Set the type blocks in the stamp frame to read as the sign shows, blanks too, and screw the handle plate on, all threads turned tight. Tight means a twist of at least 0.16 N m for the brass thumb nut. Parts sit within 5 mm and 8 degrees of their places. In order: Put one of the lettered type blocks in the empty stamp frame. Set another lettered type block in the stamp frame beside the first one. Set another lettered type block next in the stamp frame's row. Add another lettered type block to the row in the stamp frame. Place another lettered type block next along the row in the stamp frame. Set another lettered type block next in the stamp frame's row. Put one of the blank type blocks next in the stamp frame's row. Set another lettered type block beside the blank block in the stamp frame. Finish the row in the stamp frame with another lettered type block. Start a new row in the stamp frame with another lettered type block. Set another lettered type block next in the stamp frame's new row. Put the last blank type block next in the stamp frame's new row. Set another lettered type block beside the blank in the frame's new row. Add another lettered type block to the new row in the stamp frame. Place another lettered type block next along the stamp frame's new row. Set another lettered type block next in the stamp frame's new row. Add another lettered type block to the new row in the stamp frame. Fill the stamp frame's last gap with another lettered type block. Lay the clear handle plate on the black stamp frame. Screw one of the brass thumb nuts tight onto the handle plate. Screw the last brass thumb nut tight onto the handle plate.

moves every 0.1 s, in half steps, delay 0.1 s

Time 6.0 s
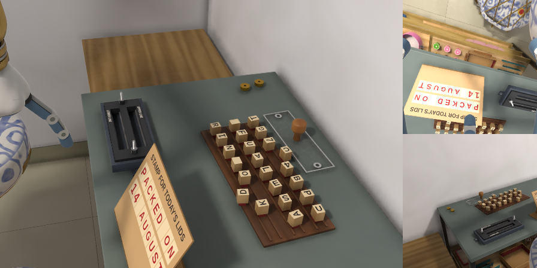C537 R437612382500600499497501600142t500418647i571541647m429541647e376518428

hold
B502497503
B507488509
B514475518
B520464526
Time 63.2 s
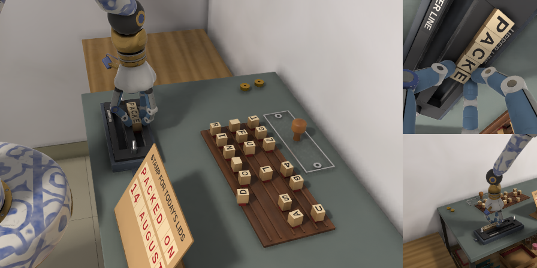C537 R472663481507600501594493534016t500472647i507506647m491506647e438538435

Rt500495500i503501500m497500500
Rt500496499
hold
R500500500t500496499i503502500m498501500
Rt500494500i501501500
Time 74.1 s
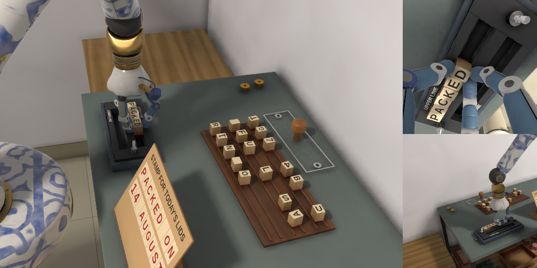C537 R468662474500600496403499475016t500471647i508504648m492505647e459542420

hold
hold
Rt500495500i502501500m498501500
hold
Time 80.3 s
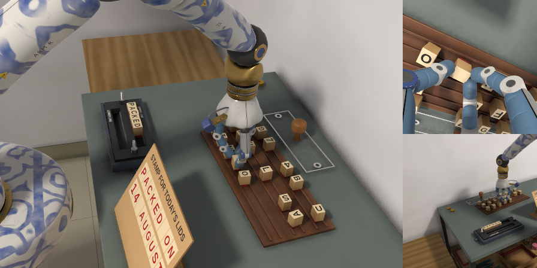C537 R525660449500600500475500597016t500471647i508505647m491505646e472550408

R461442516496530500500
R439456528496554500500
R428472534493568501500
R424484532492574503500
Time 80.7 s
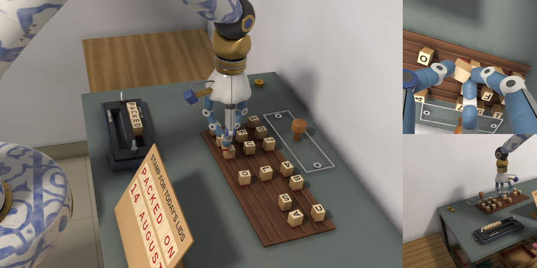C537 R517649452500600498496502600016t500471647i508505647m491505646e463542410

R426494533492574503500
R426498533494574504500
R426498533493574505500
R427500531495574506500
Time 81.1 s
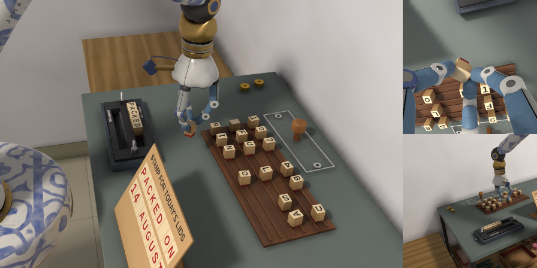C537 R502647459497600494544506589016t500471647i508505647m491505646e454537418

R427504531496572505500
R427512531495570506500
R435528528496560507500
R446542525498546504500
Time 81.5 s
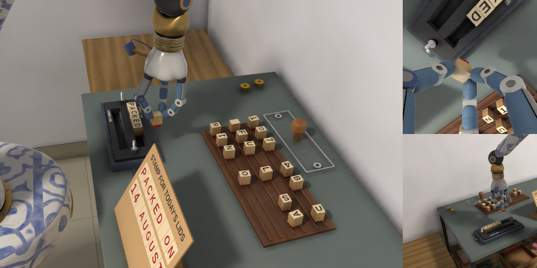C537 R483648467490599495588512546016t500471647i508505647m491505646e447535423

R467542513499526502500
R488532505
R500518500
hold
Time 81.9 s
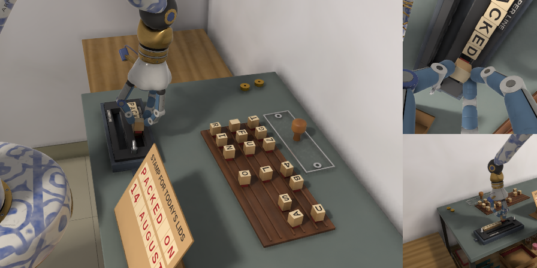C537 R476656470487599496596514526016t500471647i508505647m491505646e446537428

hold
hold
hold
R500502500502498501500
R499506502503496499500
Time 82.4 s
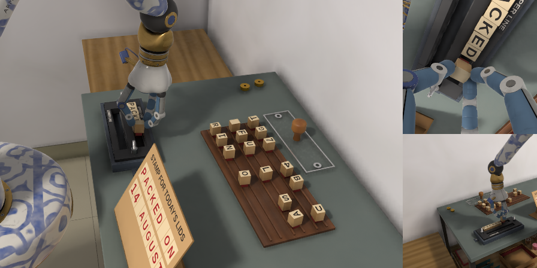C537 R476657470487599496596514526016t500471647i508505647m491505646e447538428

R499510502503494499500
R498510504503494499500
R501508503
R501508503
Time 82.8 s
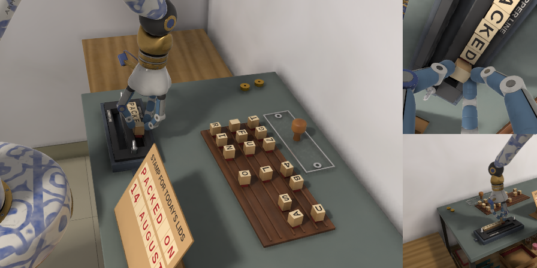C537 R475659471487599498595513530016t500471647i508505647m491505646e448538428

hold
R500502500
R501502498
R500504500501500498500
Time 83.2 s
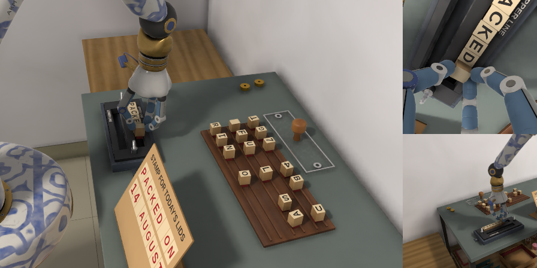C537 R476660471487599498594513530016t500471647i508505647m491505646e448539429

R499504502503500495500
R497504501503500490500
R496506500503500486500
R495508502503500486500
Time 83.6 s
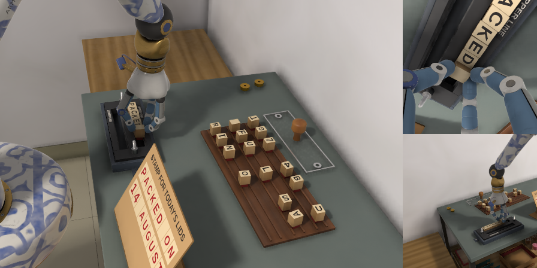C537 R476661472490599499595510530016t500471647i507505647m491505646e447538429

R495506502503500488500
R496504500504500493500
R498502499502500496500
hold
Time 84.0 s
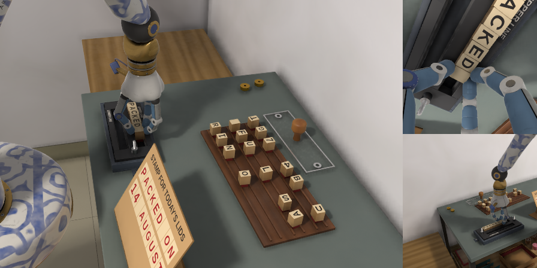C537 R475663472500600502595500531016t500471647i507505647m491505646e443537430

hold
Rt500495500i503501500m497501500
Rt500496499
hold
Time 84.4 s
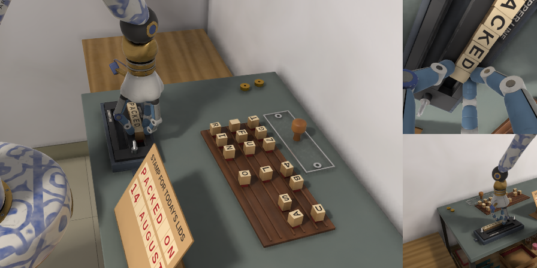C537 R475663472500600502595499531016t500471647i507505647m491505646e443537430

Rt500496500i503502500m497502500
Rt500498500m499501500
Ri501501500
hold
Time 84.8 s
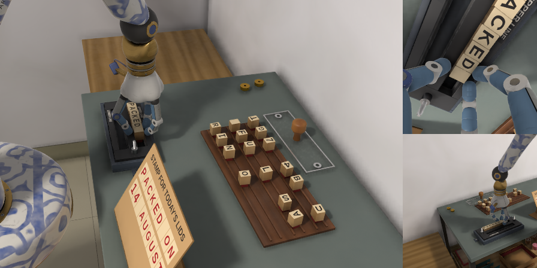C537 R475663472500600502595499531025t500465647i511507647m488506646e443537430

Rt500501500
hold
Ri500500499
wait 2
R500490500i501500500
R504476497
R516462490
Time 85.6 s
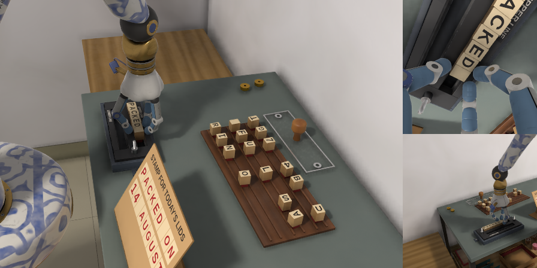C537 R475661472500600502595499531024t500466647i511507646m488506646e443536430

R535454479500502500500
R563462462500504500500
R588474448498506499500
R601486440498506499500
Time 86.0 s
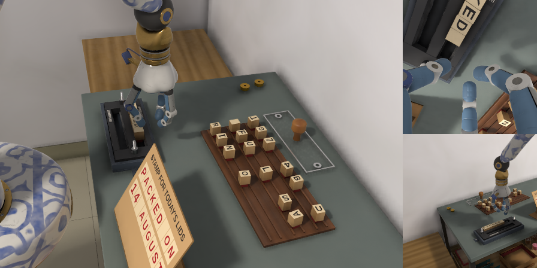C537 R485653465500600502596499529024t500466647i512507646m488506646e443533424

R602494437500506500500
R602500438500506500500
R602500438498506499500
R602500438498506499500
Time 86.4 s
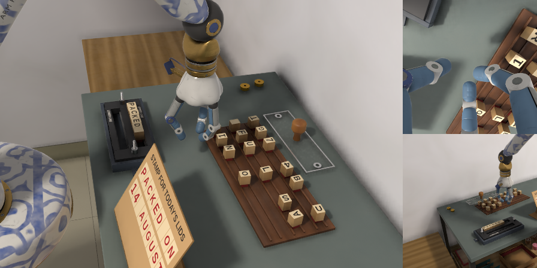C537 R508652451500600501597500524024t500466647i512507646m488506646e453536418

R600502438498506499500
R590512444498506499500
R573522456
R546526474501502498500
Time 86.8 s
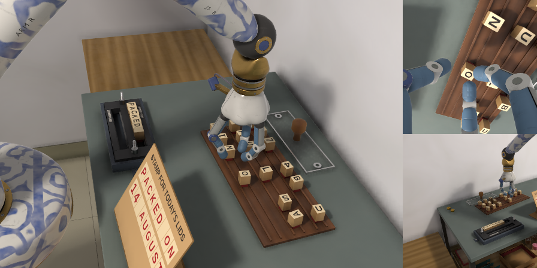C537 R528653438499600500598501520024t500466647i512507646m488506646e464544414

R519526489
R503516499
hold
hold
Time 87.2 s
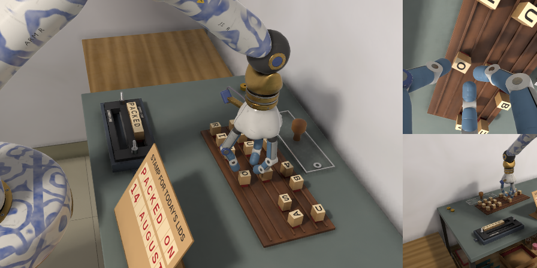C537 R533658436500600500598500519024t500466647i512507646m488506646e470549413

hold
hold
R500508500
R500518500500502500500
R500520500
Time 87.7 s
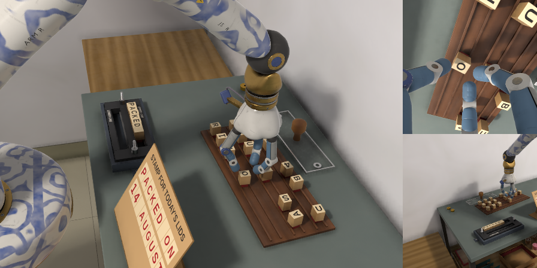C537 R533658436500600500598500519024t500466647i512507646m488506646e470549413

R500518500
R500512500
R500508500
hold
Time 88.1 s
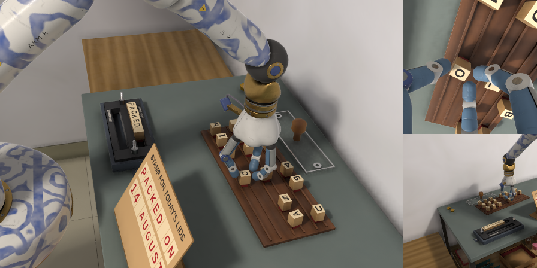C537 R533662436500600500598500518024t500466647i512507646m488506646e471551414

hold
hold
Rt500505500i497499500m503499500
hold
hold
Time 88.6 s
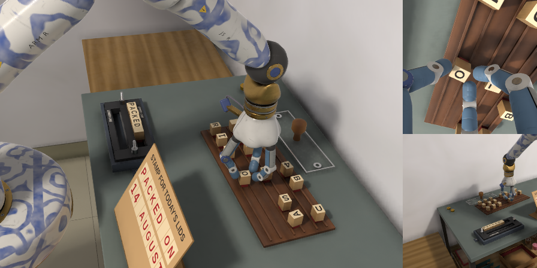C537 R533663436500600500598500518023t500467647i511507646m488506646e471551414

Rt500502500i498498500m502499500
Rt500503500i498498500m502498500
Rt500505499i498498500
Rt500506499i498498500m502497500
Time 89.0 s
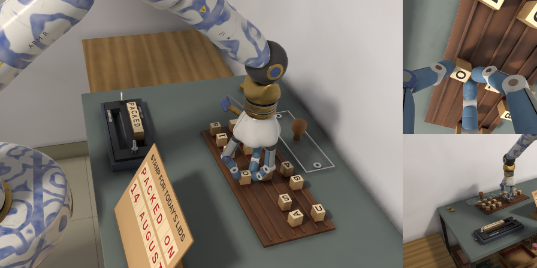C537 R533663436500600500598500518018t500471647i509506647m491506647e471551414

Rt500507498i498497500m502497499
Rt500507498m503496499
Ri497495499m503496498
hold
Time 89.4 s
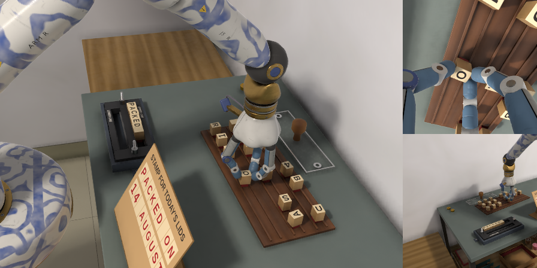C537 R533663436500600500598500518016t500472647i508506648m491506648e471551414

hold
R500490500
R497474501
R491452505500498500500
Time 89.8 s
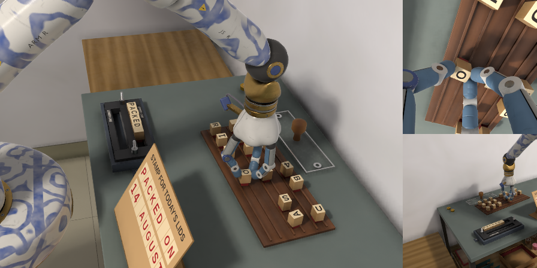C537 R533661436500600500598500518015t500472647i507505648m491506647e471551414

R483436507500490500500
R466444515499464502500
R452462521498438504500
R449478522498424504500
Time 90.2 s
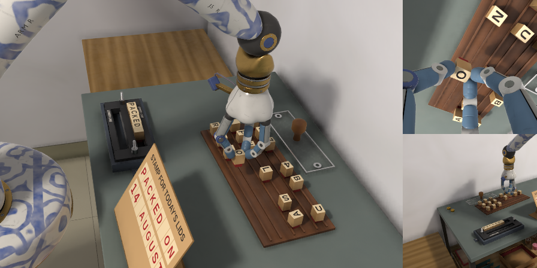C537 R527650438500600500593500537015t500472647i507505648m491506647e465543412

R452488521498422504500
R452492521498424504500
R452494521496424503500
R450496520496422503500
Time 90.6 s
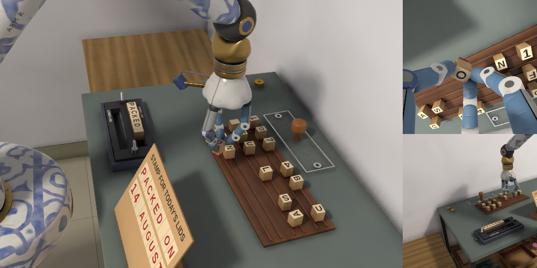C537 R517647443498600498562503578015t500472647i507505648m491506647e460538410

R449498522496422503500
R449500522497422501500
R451500523497422501500
R452498521497424501500
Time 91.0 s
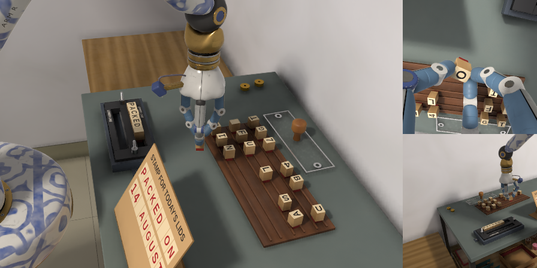C537 R506647448500600494507506600015t500472647i507505648m491506647e456535409

R450500520497424501500
R450500520497422501500
R450500520498422499500
R453498519499424497500
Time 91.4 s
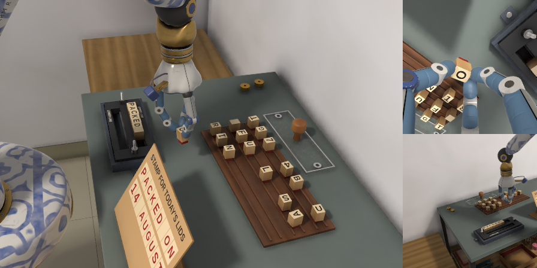C537 R494647453505600493443509582015t500472647i507505648m491506647e452533409

R450498520497424496500
R450500520497422496500
R453504519499424497500
R453506519501424498500
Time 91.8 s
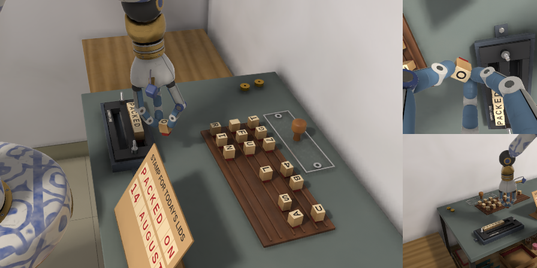C537 R483647458511599496407512535015t500472647i507505648m491506647e447530408

R451510518501426498500
R448524519499434497500
R450538520499446497500
R470542512500470500500
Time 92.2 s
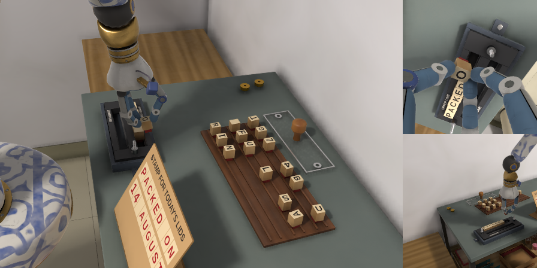C537 R472651463514599502402514483015t500472647i507505648m491506647e446529408

R489534504502490501500
R497520501
hold
hold
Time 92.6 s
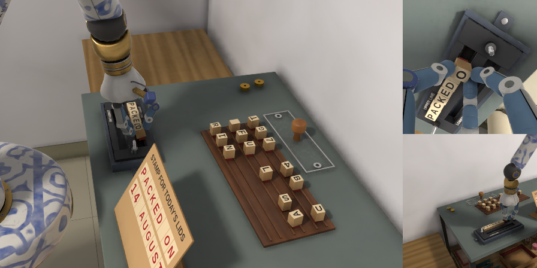C537 R469657464514599504404514474015t500472647i507505648m491506647e448531412

hold
R502502501499502502500
R503506504496502507500
R502508505495502511500
R502508505496502509500
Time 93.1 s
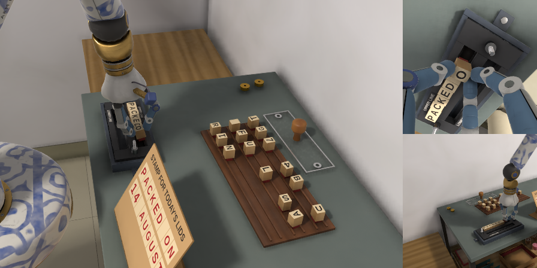C537 R469658464512599503404513475015t500472647i507505648m491506647e450532413

R500508504
R499508502
hold
R498502499
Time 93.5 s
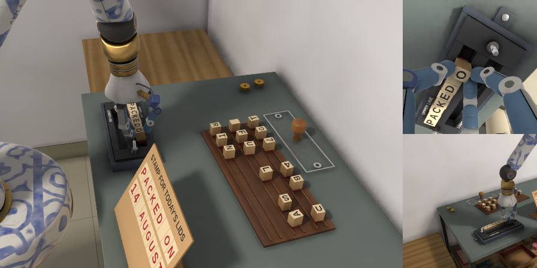C537 R470660465507600500403507476015t500472647i507505648m491506647e454535414

R498502499
R500504500498500504500
R502504501498500508500
R503504504497500510500
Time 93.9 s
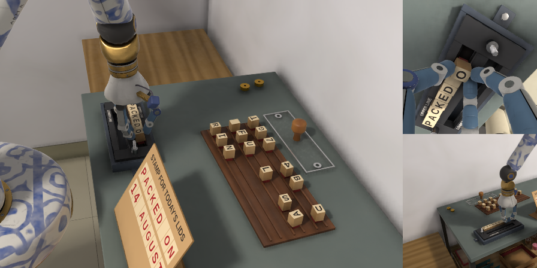C537 R469660465507600500403507476015t500472647i507505648m491506647e454536414

R503506504497500512500
R503508504496500513500
R504508502498500513500
R504506502498500508500
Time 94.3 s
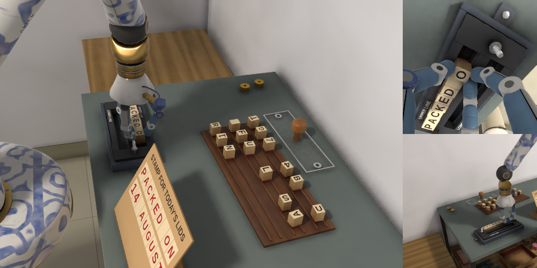C537 R470662466498600497403497476015t500472647i507505648m491506647e460539413

R502502501500500504500
hold
hold
hold
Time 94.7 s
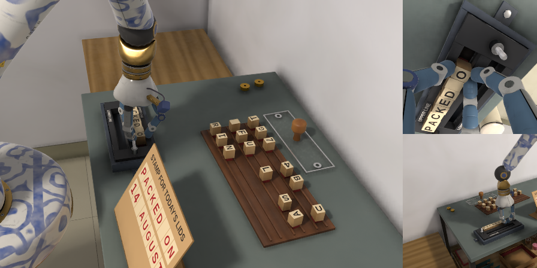C537 R470663466493600497403493476015t500472647i507505648m491506647e463541412

Rt500496499i503501500m497501500
Rt500497499
Rt500497499
Rt500495499i502501500m498501500
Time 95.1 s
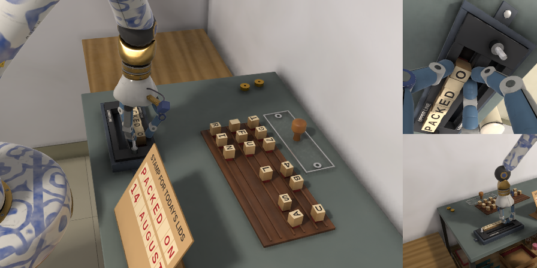C537 R470663466493600497403493476018t500470647i508505648m491506647e463541412

Rt500495500i500501500m500501500
Rt500497501m501500500
Rt500500501i501500500m500500499
Ri502501500
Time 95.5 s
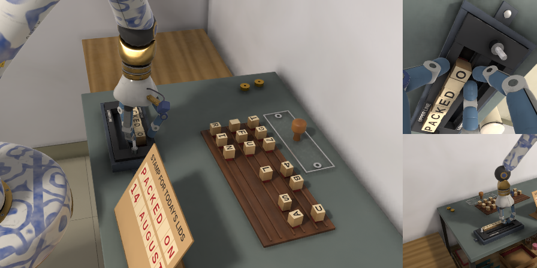C537 R470663466493600497403493476024t500464647i510507648m489507647e463541412

Rt500501500i503501500
Rt500501500m499500500
Ri501500499
hold
R500498500
R500488500498500499500i500499499
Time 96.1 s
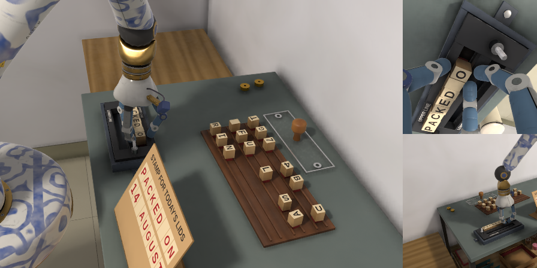C537 R470663466493600497403493476025t500466647i512507647m489507646e463541412

R503476499498504499500
R514464498500520500500
R529458494500540500500
R538468494501558498500
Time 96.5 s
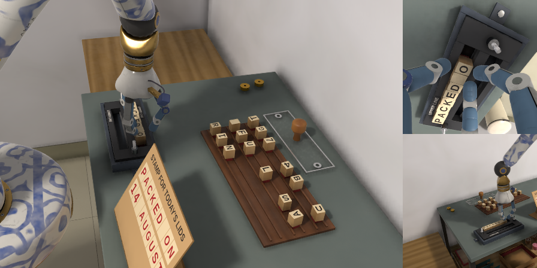C537 R472657465494600497401493487024t500466647i512506646m489507646e460539410

R543480494499572497500
R544488493498578499500
R544492493499576497500
R544494493499576497500
